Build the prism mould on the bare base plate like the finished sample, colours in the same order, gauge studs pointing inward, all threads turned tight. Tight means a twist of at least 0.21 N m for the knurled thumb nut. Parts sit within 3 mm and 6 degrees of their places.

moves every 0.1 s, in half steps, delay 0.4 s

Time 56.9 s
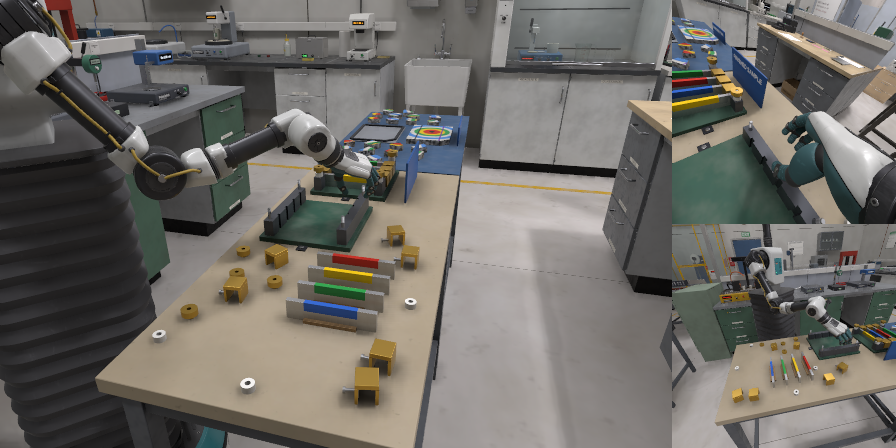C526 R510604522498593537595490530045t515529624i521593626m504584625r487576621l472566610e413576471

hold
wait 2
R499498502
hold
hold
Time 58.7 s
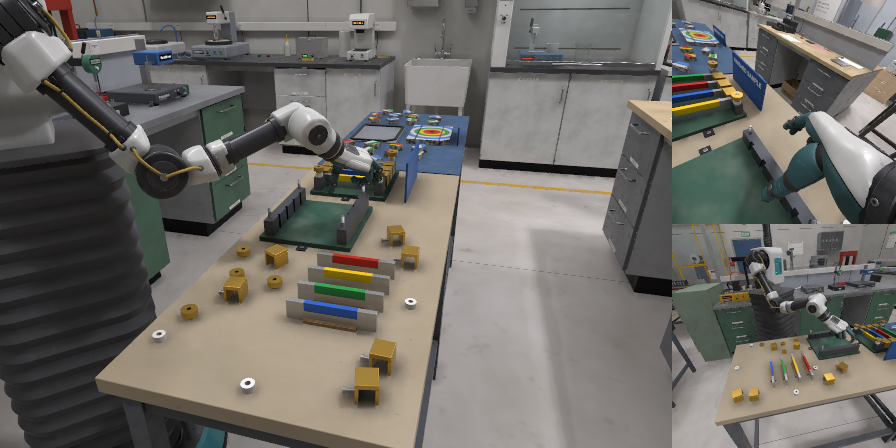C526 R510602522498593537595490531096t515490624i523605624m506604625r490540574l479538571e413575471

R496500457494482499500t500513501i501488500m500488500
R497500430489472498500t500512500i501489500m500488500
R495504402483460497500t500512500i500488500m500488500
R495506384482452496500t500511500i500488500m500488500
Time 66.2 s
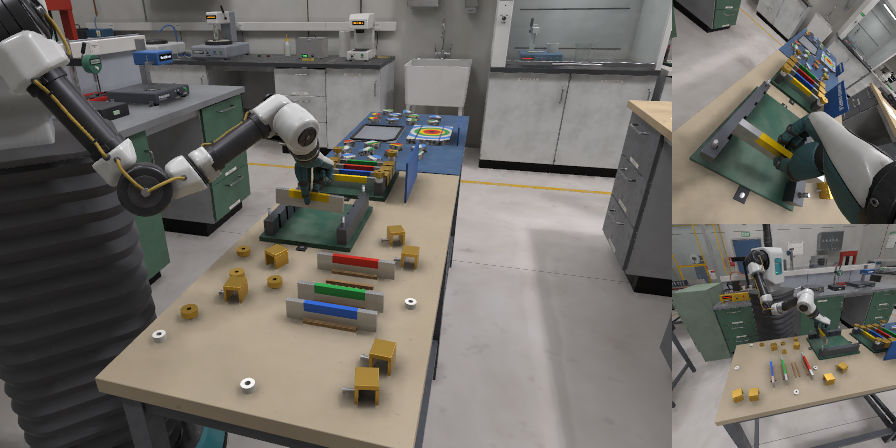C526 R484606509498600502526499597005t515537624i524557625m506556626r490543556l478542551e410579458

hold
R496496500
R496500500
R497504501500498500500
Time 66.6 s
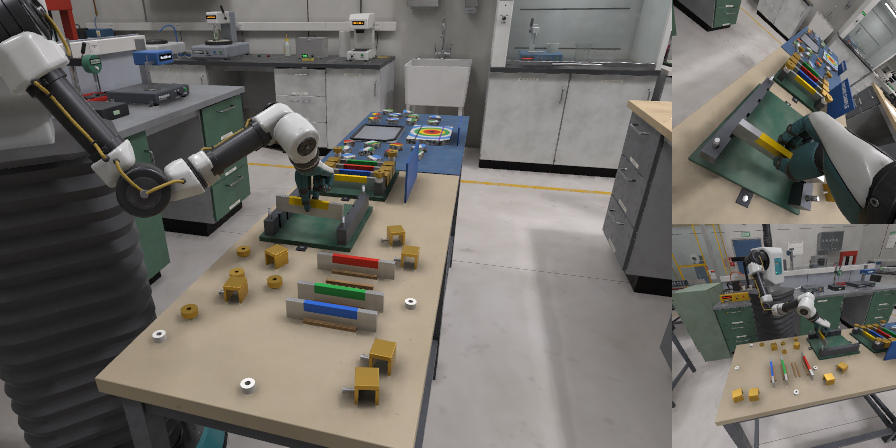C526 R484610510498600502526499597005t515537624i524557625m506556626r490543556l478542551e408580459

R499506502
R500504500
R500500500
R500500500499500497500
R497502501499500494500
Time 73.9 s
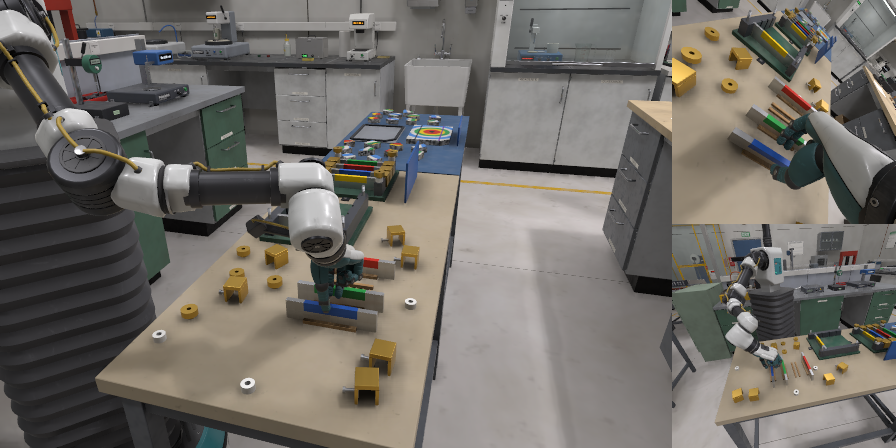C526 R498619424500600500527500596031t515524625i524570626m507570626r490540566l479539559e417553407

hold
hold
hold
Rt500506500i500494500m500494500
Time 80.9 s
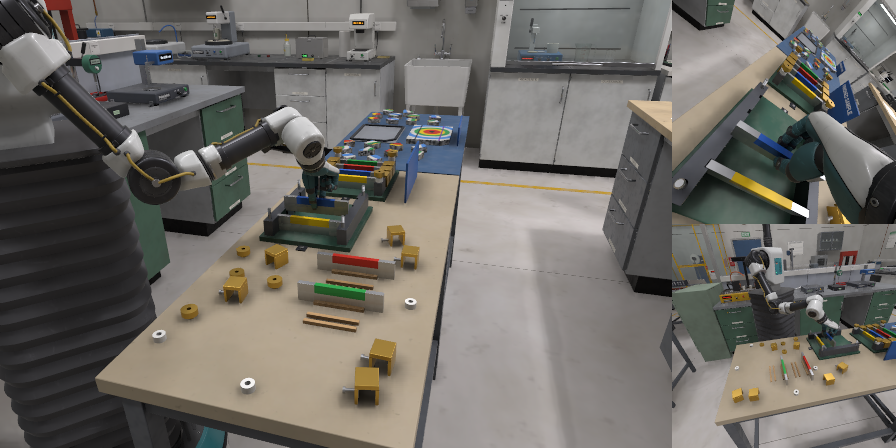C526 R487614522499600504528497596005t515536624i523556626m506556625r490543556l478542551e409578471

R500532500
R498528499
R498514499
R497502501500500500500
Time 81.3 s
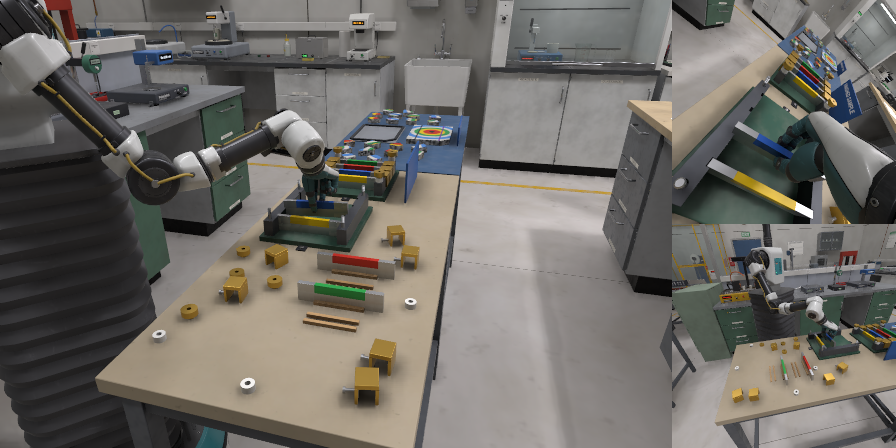C526 R487617522500600504528497596005t515536624i523556626m506556625r490543556l478542551e409578471

hold
hold
R497500501t501515495i499492497m500494497
R497500501500502500500t500505499i500497499m500498499
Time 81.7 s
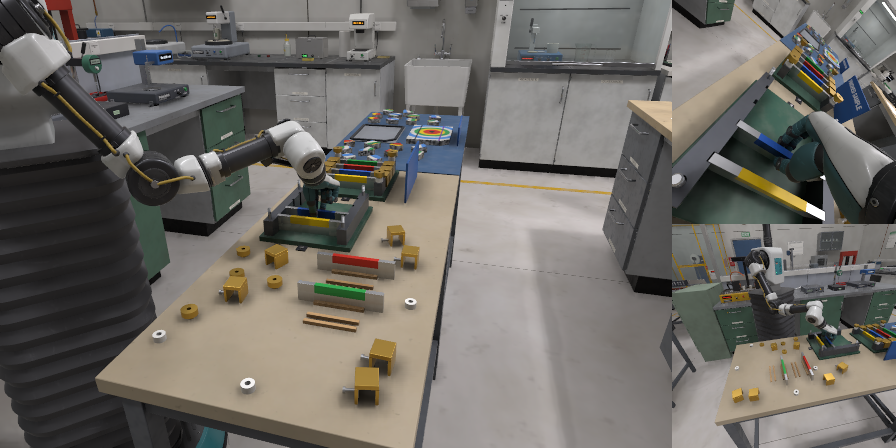C526 R487622522499600504528497596005t515536624i523556626m506556625r490543556l478542551e409578471

Rt500499500i500501500m500501500
Rt500497500i500503500m500503500
Rt500495500i500505500m500505500
Rt500487500i501515500m500513500r500499502l500498504
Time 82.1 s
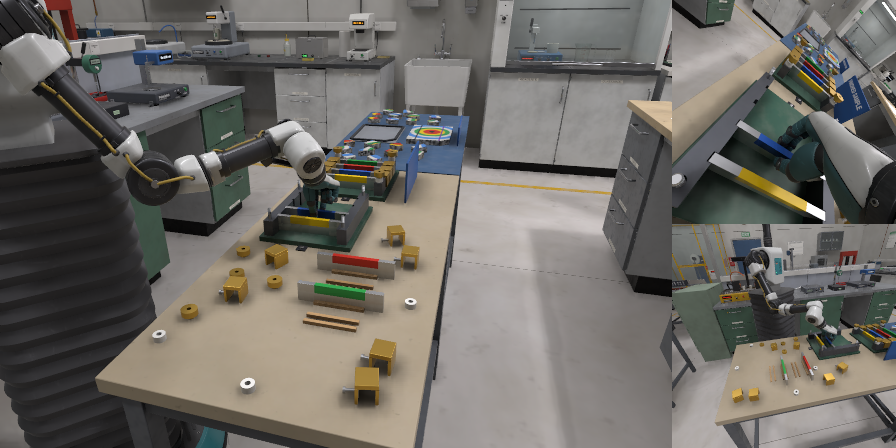C526 R487623522499600504528497596005t515536624i524556626m506556625r490543556l478542551e409578471

R497492501t500491500i500512500m500511500r500498506l500499503
R497484501500498500500i500507500m500506500r500499504l501498505
R497470501
R497458501r500500502l500500502
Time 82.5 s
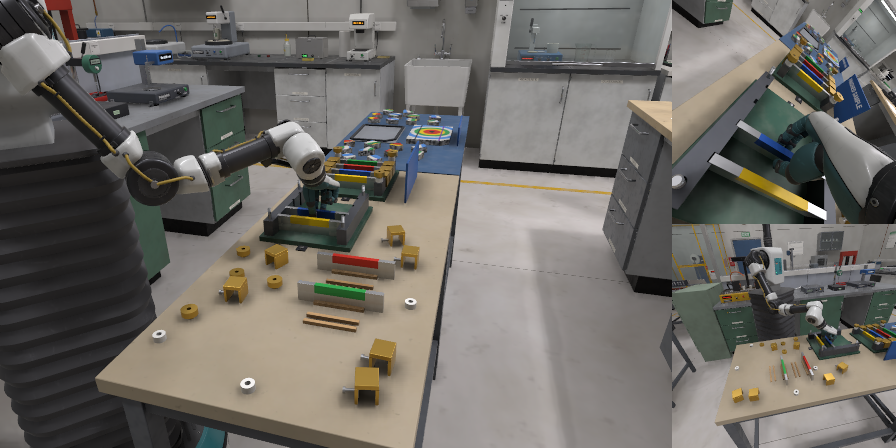C526 R487623522499600504529497596014t515531625i524560626m506561625r490543556l478542551e409578471

R497442501l500500502
R499430502t500501500i500499499r500500502
R499430502r500500502l500500502
R497440501r500500502
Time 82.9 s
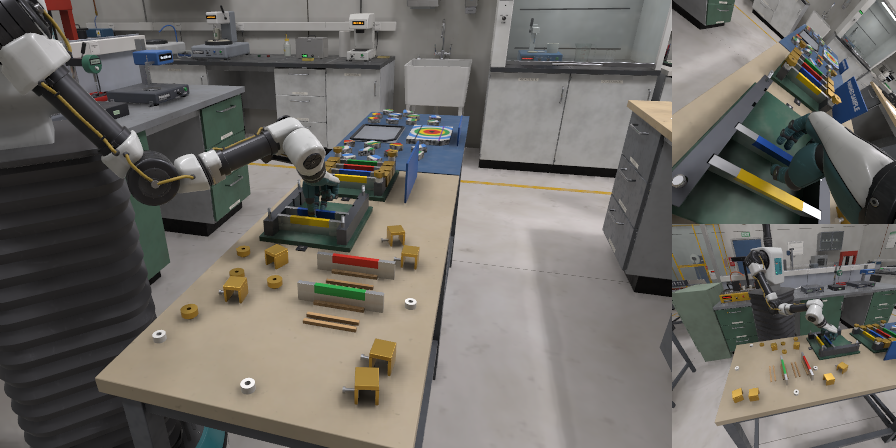C526 R487619522499600504528497596031t515524624i524570626m506569626r490541561l479539556e409578470

R497456501r500500502l500500502
R497468501l501500501
Rr500499501
R497492501
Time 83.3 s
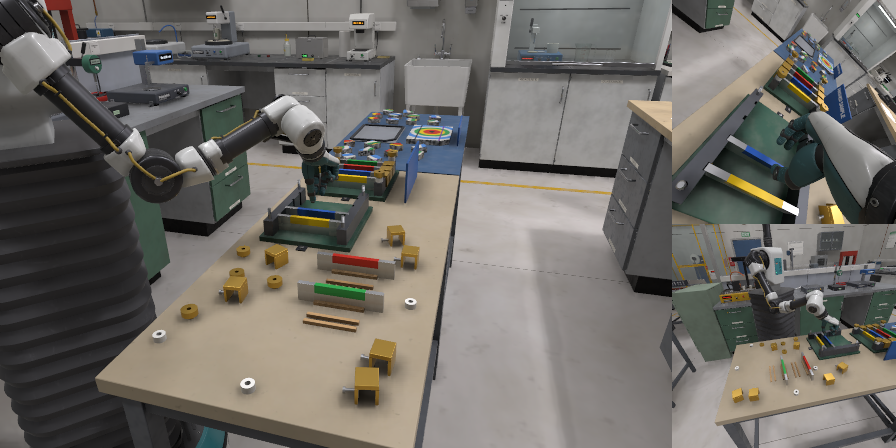C526 R487607522499600504528497596030t515524624i524569625m506569626r490541564l478539558e411577471

hold
hold
hold
R502498489
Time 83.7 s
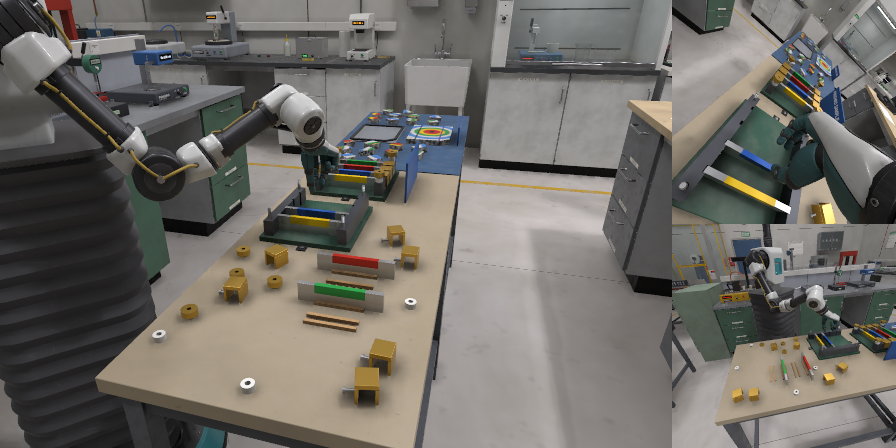C526 R487602522499600504528497596030t515524624i524569625m506569626r490540566l479540559e412576471

R510500473
R521502443498500499500
R532502418
R543504397498500499500
R547506386498500499500
R552510379
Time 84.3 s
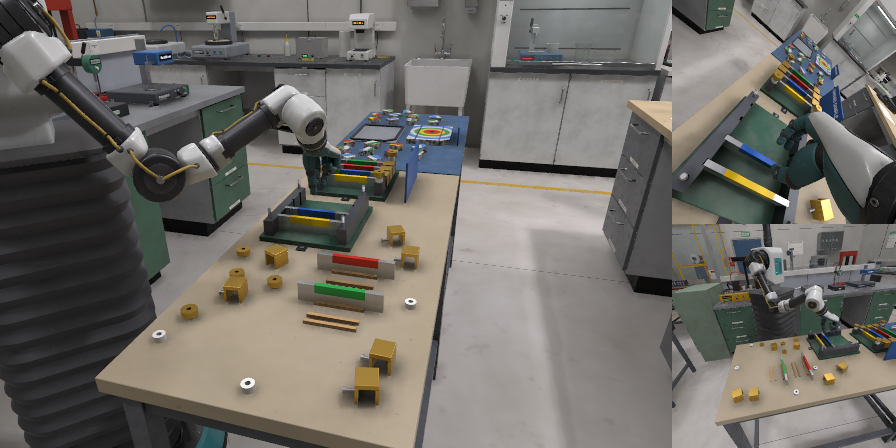C526 R489602518499600504528497596030t515524624i524569625m506569626r490540566l479540559e413576469

R549516382498498499500
R546524387497498498500
R542534394
R533540417
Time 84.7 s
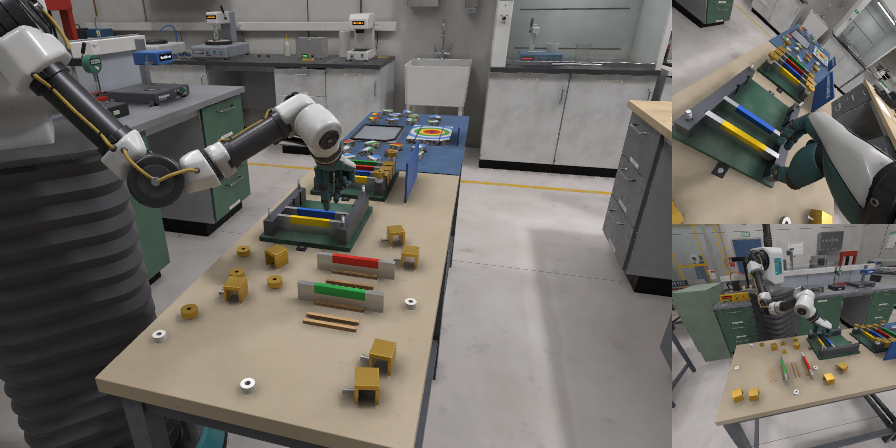C526 R498604497500600502528498596030t515524624i524569625m506569626r490540566l479540559e419573453

R524538439498500499500
R512530465
R505518484
R499506497
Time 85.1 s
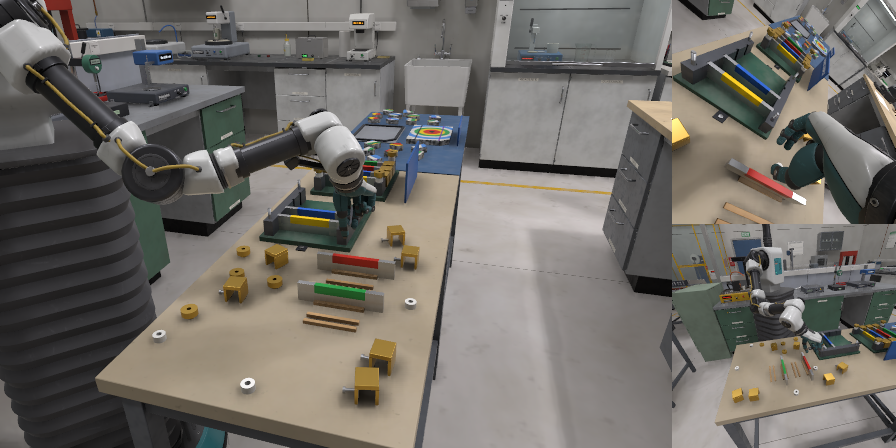C526 R508611474500600501527499596030t515524624i524569625m506569626r490540566l479540559e425566439

hold
hold
R496506500
R497516501
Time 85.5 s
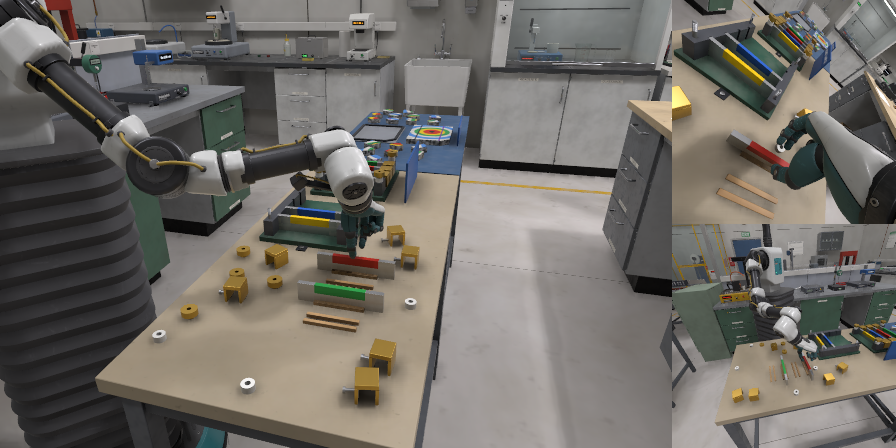C526 R511617467500600500527499596030t515524624i524569625m506569626r490540566l479540559e428562438

R496530502
R496536502
R497532501
R497518501
hold
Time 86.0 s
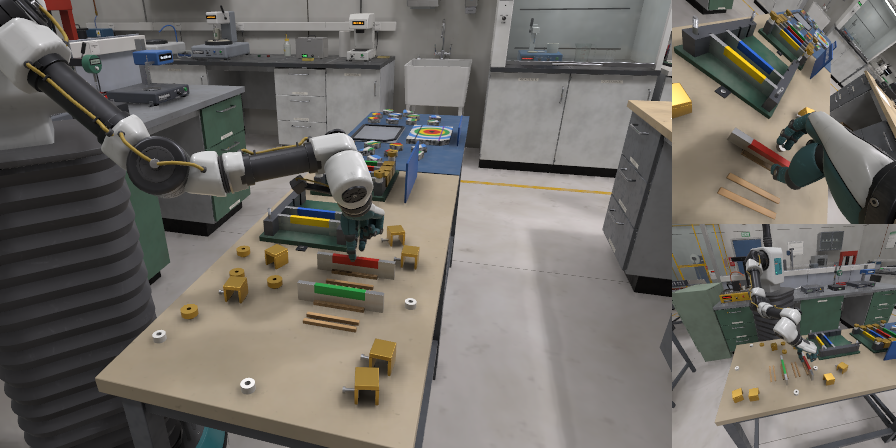C526 R510619467500600500527500596030t515524624i524569625m506569626r490540566l479540559e428562439

hold
R497496501
hold
hold
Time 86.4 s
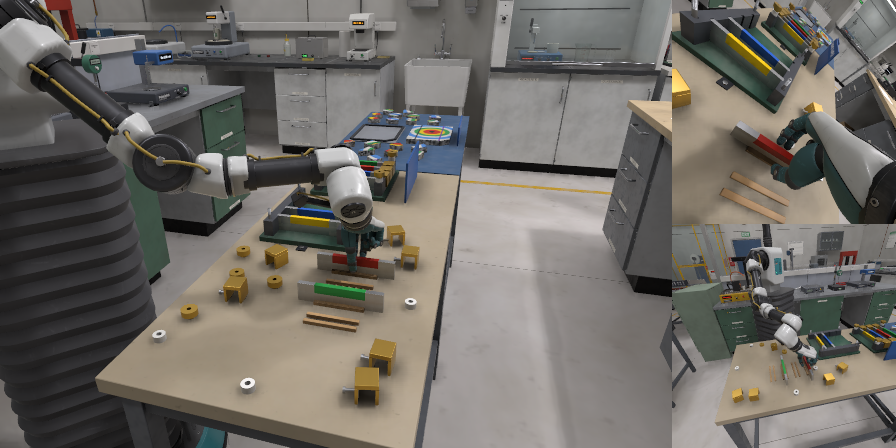C526 R511626467500600500527500596030t515524624i524569625m506569626r490540566l479540559e429562442

Rt500505500i500496500m500495500
hold
Rt500505500i500496500m500494500
Rt500505500i500496500m500494500
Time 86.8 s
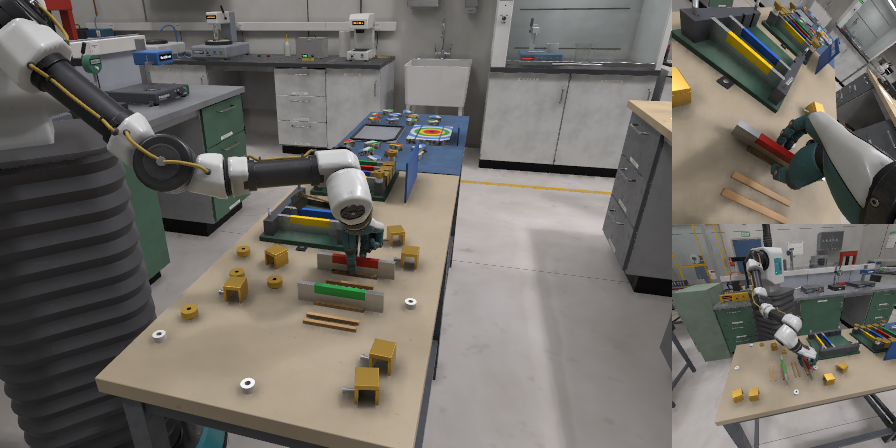C526 R511626467500600500527500596030t515524624i524569625m506569626r490540566l479540559e429562442

Rt500504500i500496500m500494500
Rt500505500i500496500m500494500
Rt500505500i500496500m500494500
Rt500505500i500496501m500494500
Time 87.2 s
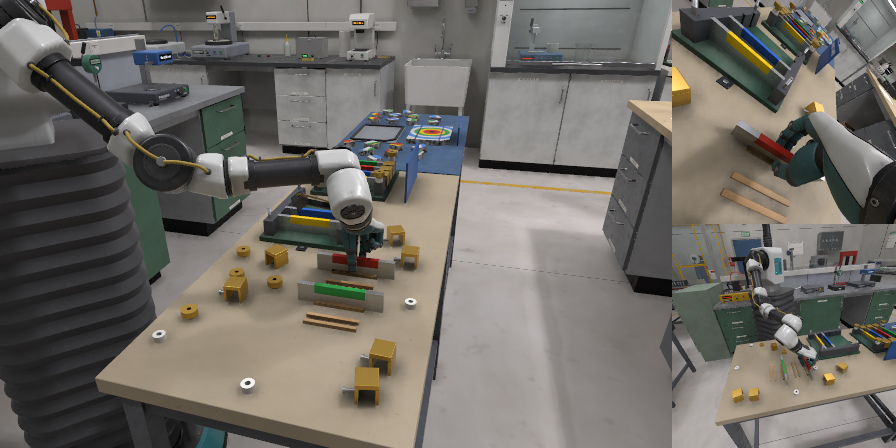C526 R511626467500600500527500596019t515530624i524565625m506563626r490540566l479540559e429562442

Rt500500499i500496500m500499499
Ri500494500
Ri500494500
Rt501506499i499498499m500496499
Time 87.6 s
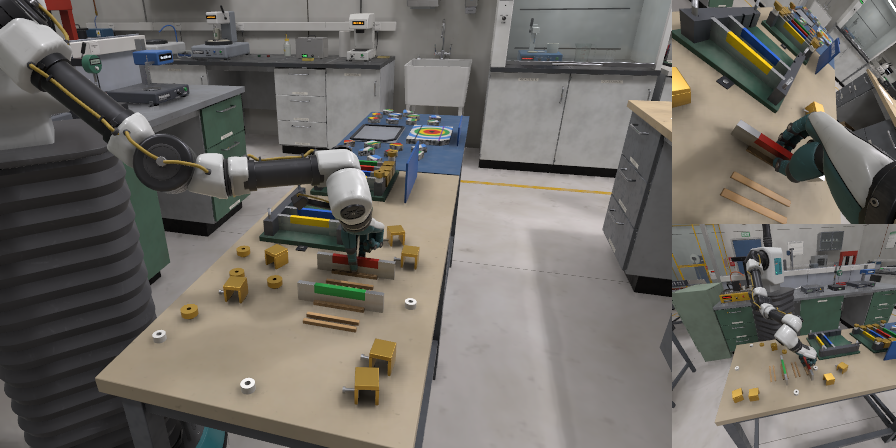C526 R511626467500600500527500596009t515535625i524560625m506557626r490540566l479540559e429562442

Rt501514496i498495497m499492497r500500498l500500498
R496496500t502521493i498492496m499490496r500500497
Rt502520493i498490496m499489495r500500497l501500497
R496494500499502502500r500500497
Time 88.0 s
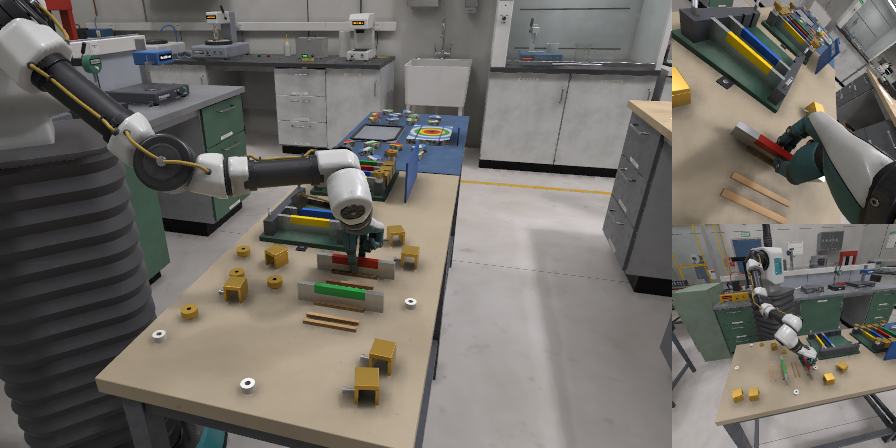C526 R511626467500600500527500596008t515533624i525556627m506557625r490540566l479540559e429562442

R497492501r500500497l501500498
R496488502500500500500m499489494r500500497l500500498
R496474502r500500497l500500498
R497458501
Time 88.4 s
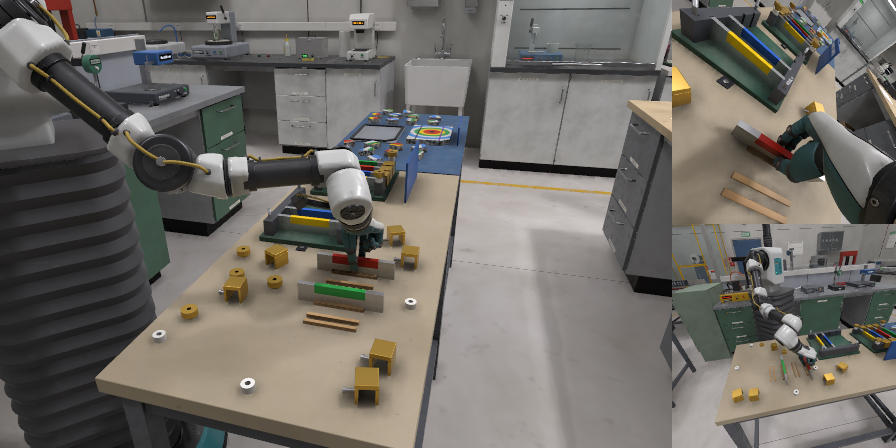C526 R511626467500600500527500596005t515536624i524556625m506556626r490540563l479540557e429562442

R497444501r500501498l500501498
R496434502
R496440502
R497454501r499501498l500501499
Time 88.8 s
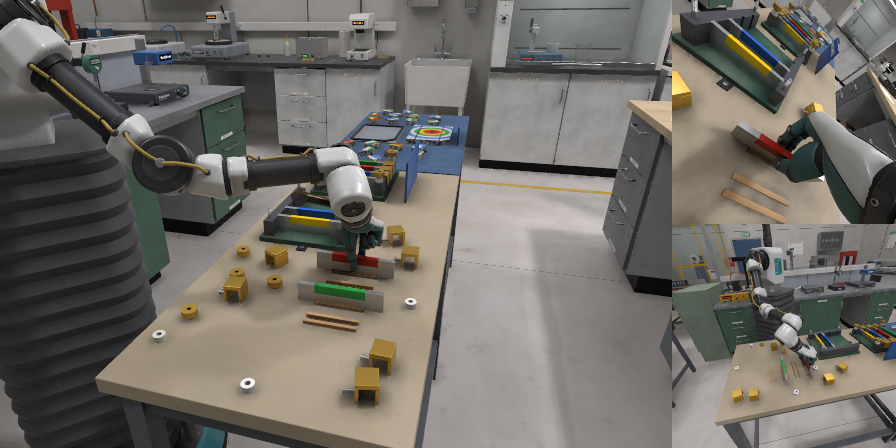C526 R510624467500600500527500596005t515536624i524556625m506556626r491540559l479540554e428563442

R497472501
hold
Rr500502499l500501499
hold
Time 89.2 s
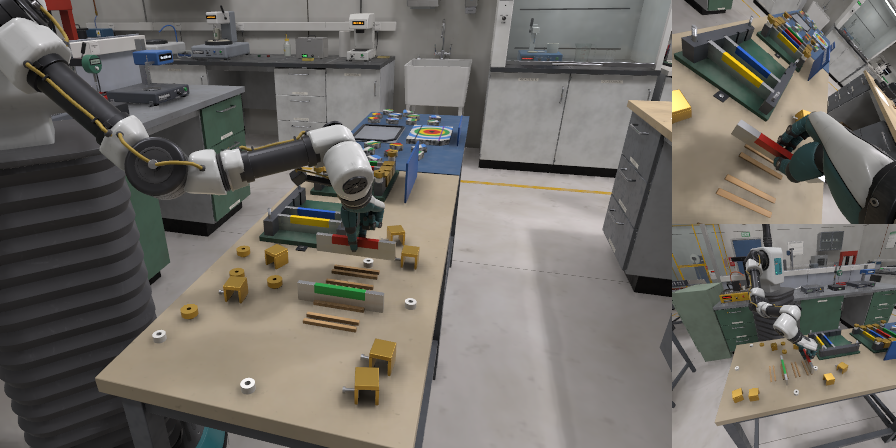C526 R510613467500600500527500596005t515536624i524556625m505556625r491541558l479541552e427563438

hold
R495484504
R494474510
R489460526
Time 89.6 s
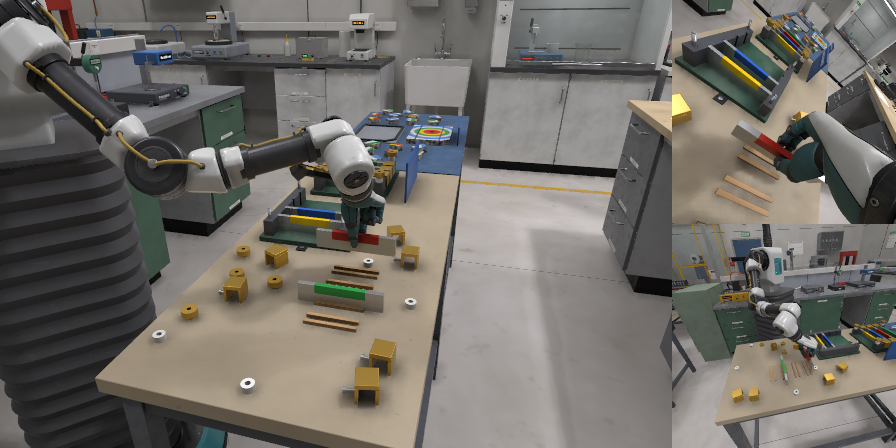C526 R511612467500600500527500596005t515536624i524556625m505556625r490543556l478542551e428562437

R483452543
R477452568499498502500
R471460588501498503500
R466474608
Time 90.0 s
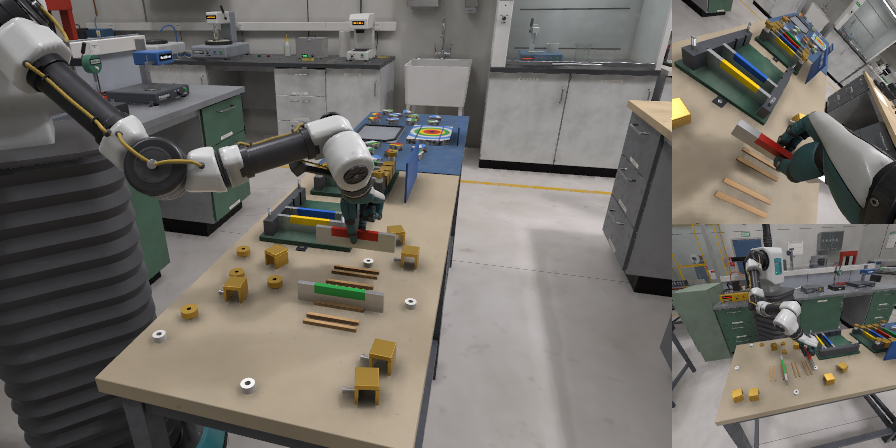C526 R510609468500600500527500596005t515536624i524556625m505556625r490543556l478542551e427562437

R463486613501500503500
R461492619
R461492617501498503500
R461496617502498504500
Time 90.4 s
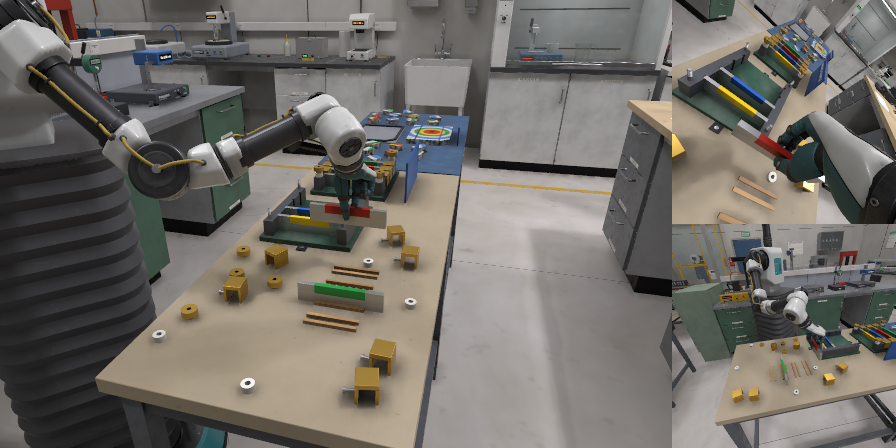C526 R506602483499600500526500597005t515536624i524556625m505556625r490543556l478542551e426565442

R463502613
R465512610502500501500
R466520601502500501500t501519493m500489494
R473524577
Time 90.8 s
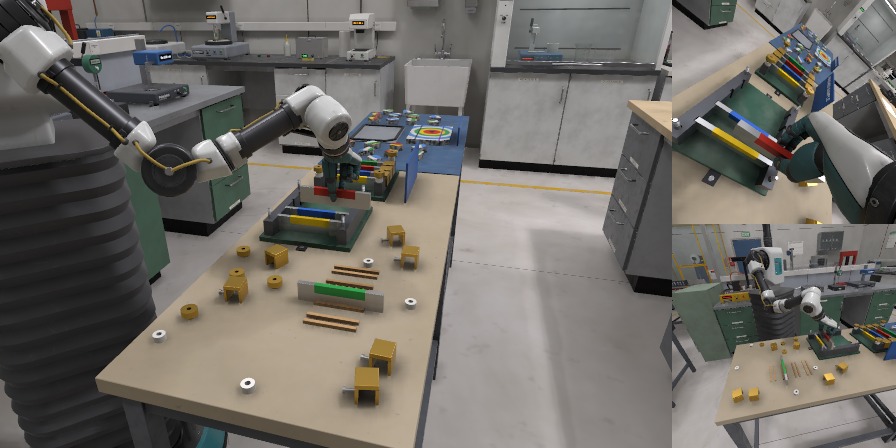C526 R499601507497600501526500597005t515536624i524556625m505556625r490543556l478542551e423570459

R481522557
R488516530500500500500
R493510515
R496502502
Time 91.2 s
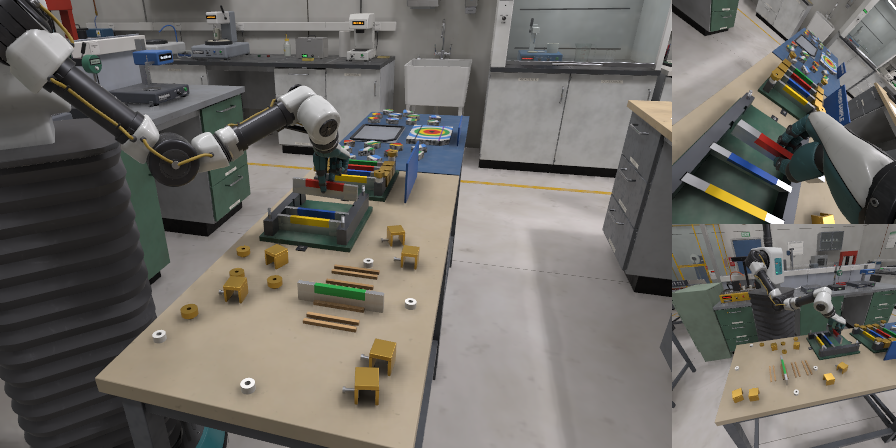C526 R492606528495600502525500597005t515536624i524556625m506556625r490543556l478542551e418570476

hold
hold
hold
R497496501
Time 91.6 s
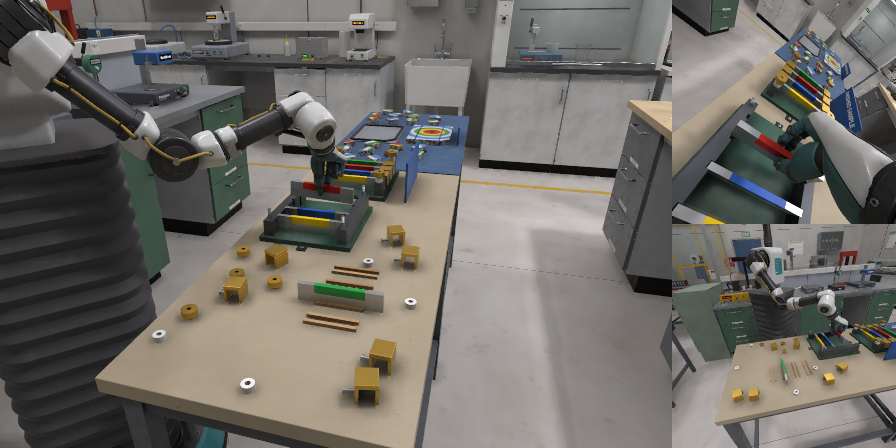C526 R490610534494600502525500597005t515536624i524556625m506556625r490543556l478542551e416570482

R497500501
R496504500500502500500
R497504498
R498502499
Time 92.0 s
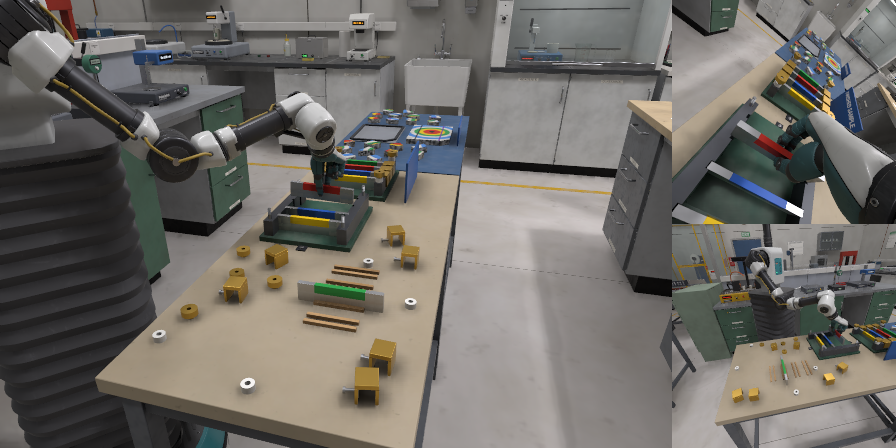C526 R490610534495600502525500597005t515536624i524556625m506556625r490543556l478542551e416570482

R503500499499500497500
R502500501500500496500
R497502501499500494500
R496502500499500494500
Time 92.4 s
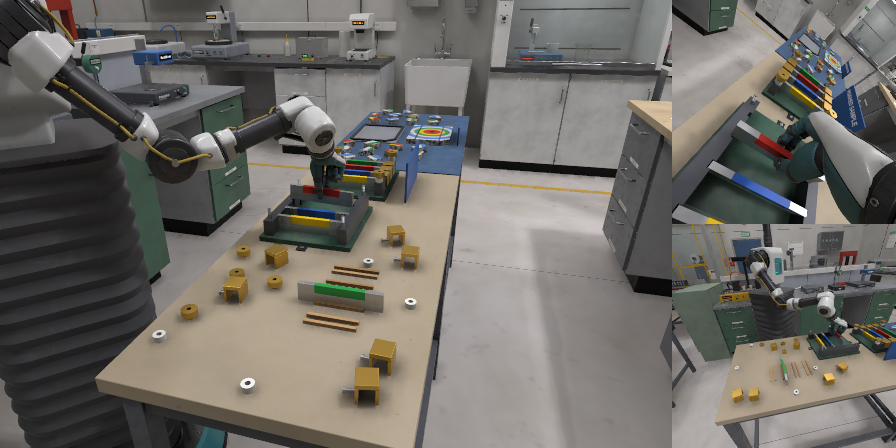C526 R490612534494600502526500596005t515536624i524556625m506556625r490543556l478542551e415571482

R497500501499500494500
hold
R497494501
hold
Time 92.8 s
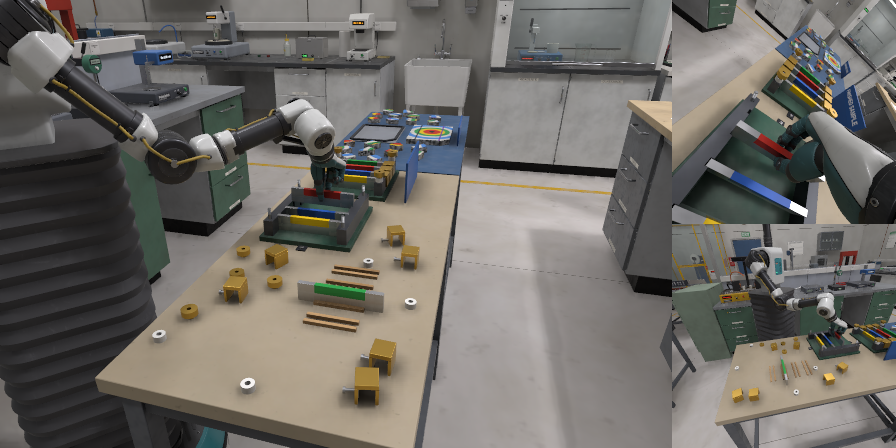C526 R491614534497600501526500596005t515536624i524556625m506556625r490543556l478542551e415571482

hold
R497504501
R496514502
R496526502498500499500
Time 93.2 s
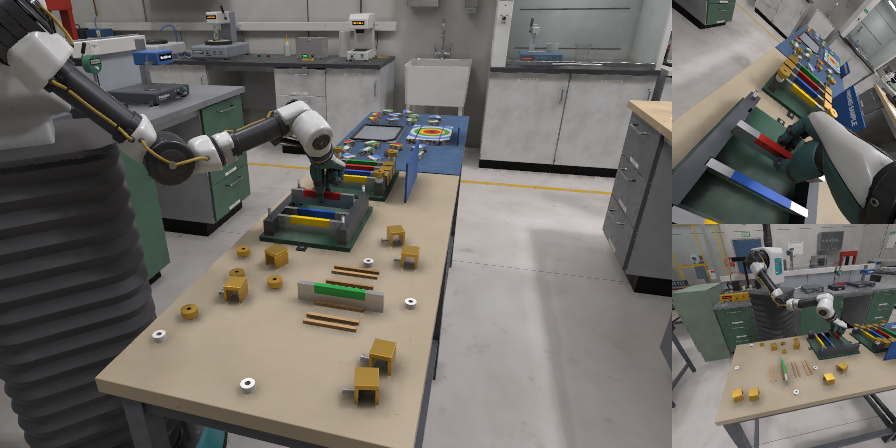C526 R491615534499600501526499596005t515536624i524556625m506556625r490543556l478542551e414572482

R497530501
R497526501
R497512501
R497500501
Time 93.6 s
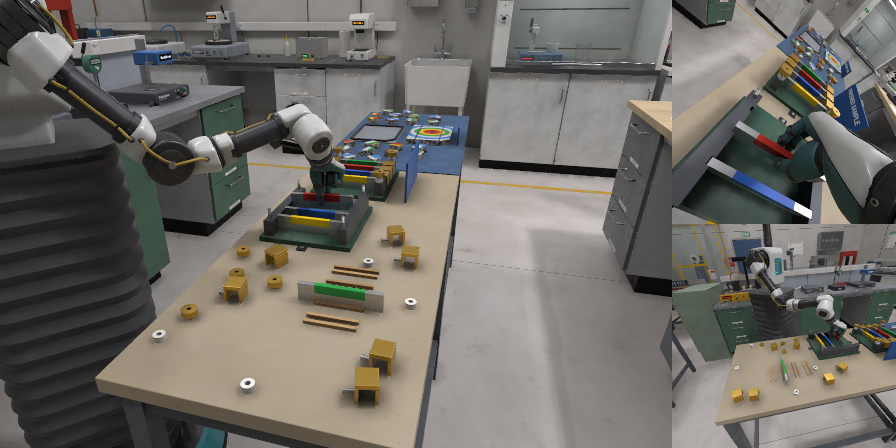C526 R490617534499600501526499596005t515536624i524556625m506556625r490543556l478542551e413572482

hold
hold
R497500501t500510497i499495498m500494497
R497498501498502499500t501500500i500500501m500499500
